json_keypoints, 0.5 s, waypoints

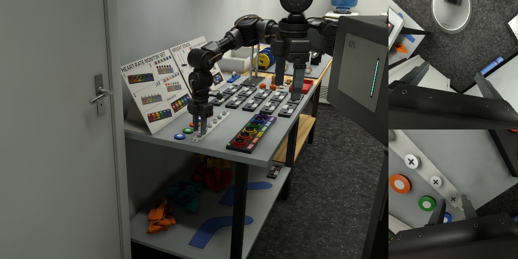R 501 -474 34, 0 0 -100, -50 87 0, 37. L 371 110 385, 0 0 -100, 0 100 0, 110. Base. Camera 696 990 656, -11 -92 -39, -99 11 2
{"right": {"points": [501.1, -473.6, 153.6, 515.7, -498.4, 33.6, 486.9, -448.7, 33.6]}, "left": {"points": [371.4, 109.6, 505.0, 371.2, 174.6, 385.0, 371.4, 44.6, 385.0]}, "base": [0.0, 0.0, 0.000]}

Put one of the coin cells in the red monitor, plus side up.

{"right": {"points": [500.9, -473.3, 145.4, 515.4, -498.3, 25.5, 486.7, -448.5, 25.4]}, "left": {"points": [371.4, 109.7, 505.0, 371.3, 174.8, 385.0, 371.5, 44.8, 385.0]}, "base": [-0.1, 0.0, 0.000]}
